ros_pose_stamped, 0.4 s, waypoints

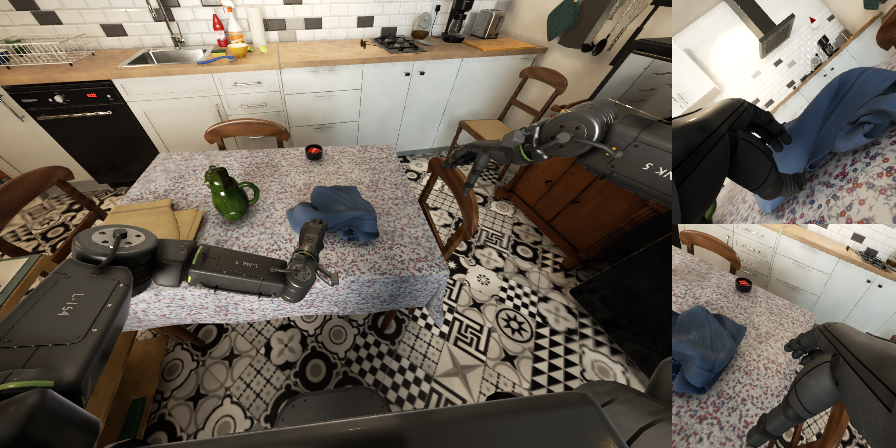R 520 -323 216, 1 38 -93, 100 0 2, 81, tips 13 -10 103, 18 89 104, 3 90 105, -11 90 102, -24 88 86. L 535 -9 20, 61 -17 -77, -75 20 -64, 33, tips 12 -17 104, 18 -62 105, 3 -62 105, -10 -63 102, -23 -64 92. Base. Head -6 49. Camera 131 -10 533, 65 -6 -75, -10 -100 0
right_pose: {position: {x: 0.5205, y: -0.3228, z: 0.2161}, orientation: {x: -0.691, y: -0.697, z: -0.141, w: 0.131}}
right_gripper: {position: 0.0806}
right_thumb: {thumb_x: 0.0125, thumb_y: -0.0104, thumb_z: 0.1033}
right_index: {index_x: 0.0177, index_y: 0.0890, index_z: 0.1043}
right_middle: {middle_x: 0.0033, middle_y: 0.0897, middle_z: 0.1053}
right_ring: {ring_x: -0.0105, ring_y: 0.0900, ring_z: 0.1022}
right_little: {little_x: -0.0237, little_y: 0.0879, little_z: 0.0857}
left_pose: {position: {x: 0.5353, y: -0.0091, z: 0.0199}, orientation: {x: -0.571, y: 0.748, z: -0.270, w: 0.203}}
left_gripper: {position: 0.0328}
left_thumb: {thumb_x: 0.0122, thumb_y: -0.0169, thumb_z: 0.1043}
left_index: {index_x: 0.0176, index_y: -0.0622, index_z: 0.1051}
left_middle: {middle_x: 0.0034, middle_y: -0.0623, middle_z: 0.1054}
left_ring: {ring_x: -0.0104, ring_y: -0.0626, ring_z: 0.1023}
left_little: {little_x: -0.0232, little_y: -0.0644, little_z: 0.0920}
base: {forward: 0.0000, left: 0.0000, turn_left: 0.000}
head: {pan: -0.099, tilt: 0.851}

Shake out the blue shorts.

right_pose: {position: {x: 0.5204, y: -0.3340, z: 0.2191}, orientation: {x: -0.689, y: -0.696, z: -0.144, w: 0.141}}
right_thumb: {thumb_x: 0.0125, thumb_y: -0.0103, thumb_z: 0.1033}
right_index: {index_x: 0.0178, index_y: 0.0890, index_z: 0.1043}
right_ring: {ring_x: -0.0106, ring_y: 0.0899, ring_z: 0.1022}
left_pose: {position: {x: 0.5384, y: -0.0135, z: 0.0090}, orientation: {x: -0.563, y: 0.749, z: -0.279, w: 0.211}}
left_gripper: {position: 0.0332}
left_thumb: {thumb_x: 0.0122, thumb_y: -0.0164, thumb_z: 0.1043}
left_index: {index_x: 0.0176, index_y: -0.0619, index_z: 0.1049}
left_middle: {middle_x: 0.0034, middle_y: -0.0627, middle_z: 0.1058}
left_ring: {ring_x: -0.0104, ring_y: -0.0624, ring_z: 0.1022}
left_little: {little_x: -0.0231, little_y: -0.0642, little_z: 0.0920}
head: {pan: -0.096, tilt: 0.851}
